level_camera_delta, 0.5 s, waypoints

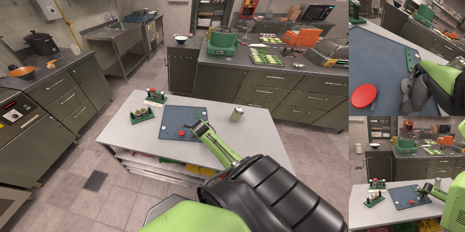R 137 635 421, -8 100 4, 46 0 89, 26, tips 16 19 106, 17 75 107, 6 44 72, -10 40 64. Head -28 49. Camera 633, 0 75 66, 100 0 0

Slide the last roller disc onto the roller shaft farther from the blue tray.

R471472509500491500485t501512497i502488496m500500495r500500495
